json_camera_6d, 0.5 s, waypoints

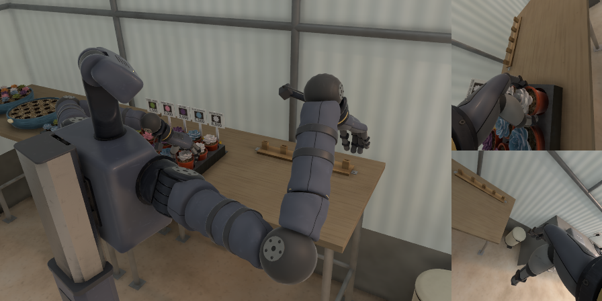R 258 14 936, 6 87 49, 69 -39 61, 96, tips 15 -12 123, 21 106 124, 4 106 125, -13 107 122, -28 104 102. L -160 35 1583, 1 70 71, -99 12 -10, 62, tips 14 -8 124, 25 -85 125, 6 -87 126, -10 -43 56, -22 -42 51. Base. Camera 875, -6 -87 -49
{"right": {"position": [0.258, 0.014, 0.936], "rotation": [-0.724, -0.303, 0.620, 0.688, -0.390, 0.612], "gripper": 0.096, "thumb": [0.015, -0.012, 0.123], "index": [0.021, 0.106, 0.124], "middle": [0.004, 0.106, 0.125], "ring": [-0.013, 0.107, 0.122], "little": [-0.028, 0.104, 0.102]}, "left": {"position": [-0.160, 0.035, 1.583], "rotation": [0.156, 0.704, -0.693, -0.988, 0.120, -0.100], "gripper": 0.062, "thumb": [0.014, -0.008, 0.124], "index": [0.025, -0.085, 0.125], "middle": [0.006, -0.087, 0.126], "ring": [-0.010, -0.043, 0.056], "little": [-0.022, -0.042, 0.051]}, "base": [0.000, 0.000, 0.000]}

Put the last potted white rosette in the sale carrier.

{"right": {"position": [0.258, 0.014, 0.936], "rotation": [-0.724, -0.303, 0.620, 0.688, -0.390, 0.612], "gripper": 0.096, "thumb": [0.015, -0.012, 0.123], "index": [0.021, 0.106, 0.124], "middle": [0.004, 0.106, 0.125], "ring": [-0.013, 0.107, 0.122], "little": [-0.028, 0.104, 0.102]}, "left": {"position": [-0.159, 0.046, 1.589], "rotation": [0.156, 0.704, -0.693, -0.988, 0.121, -0.099], "gripper": 0.066, "thumb": [0.014, -0.005, 0.124], "index": [0.025, -0.087, 0.125], "middle": [0.006, -0.089, 0.126], "ring": [-0.010, -0.044, 0.056], "little": [-0.021, -0.041, 0.052]}, "base": [0.000, 0.000, 0.000]}
